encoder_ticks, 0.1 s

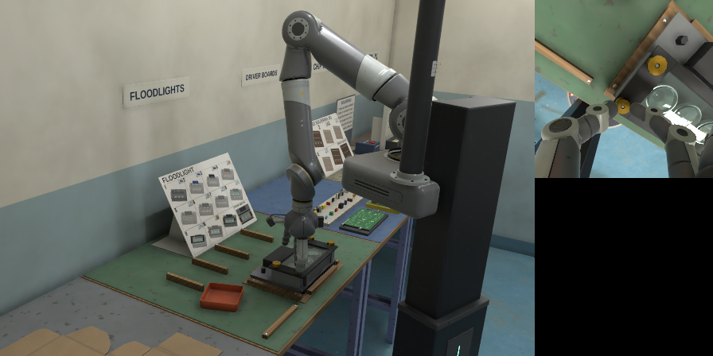R joints -23 54 13 140 46 -19 29, 285 175 109, 0 -1 -100, 84 -54 0, 15, tips 0 -20 176, 30 125 157, 0 18 178, -30 125 157. Torso joints 988. Base. Camera -789 1114 830, 76 -57 -31, -59 -81 4
1783,2660,2196,3638,2566,1831,2381,15,0,-20,176,30,125,157,0,18,178,-30,125,157,988,0,0,2048

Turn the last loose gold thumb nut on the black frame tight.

1720,2653,2142,3636,2432,1862,2201,11,0,-21,176,30,124,157,0,14,178,-30,124,157,988,0,0,2048
